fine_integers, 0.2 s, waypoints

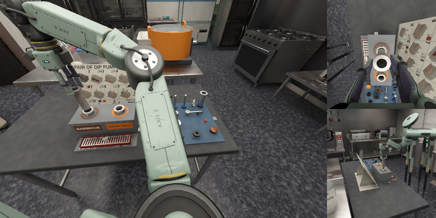R 507 501 1074, 0 0 -100, 92 39 0, 43. Base. Camera 235 25 1334, 69 22 -69, 30 -95 0
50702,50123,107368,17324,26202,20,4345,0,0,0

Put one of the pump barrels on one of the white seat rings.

50702,50123,106869,17321,26207,34,3560,-4,1,0
